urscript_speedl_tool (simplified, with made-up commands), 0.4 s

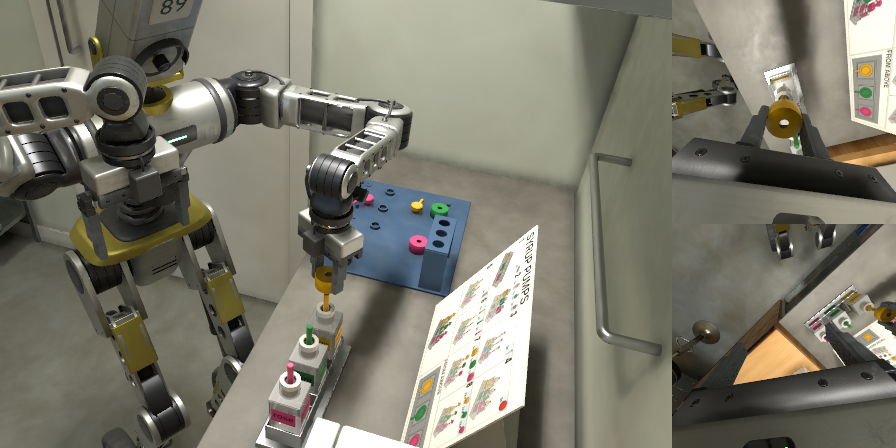R -237 516 650, 0 100 0, 75 0 67, 110. L 20 702 774, 0 100 0, 66 0 -75, 42. Base. Camera 920, 3 60 80, 100 -5 0

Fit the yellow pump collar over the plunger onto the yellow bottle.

right: speedl(in_tool([0.000, 0.000, 0.000, 0.00, 0.00, 0.00]), a=5)
right: rq_move(0)
left: speedl(in_tool([-0.003, -0.001, 0.065, 0.00, 0.00, 0.00]), a=5)
left: rq_move(172)
set_base([0.000, 0.000, 0.000])
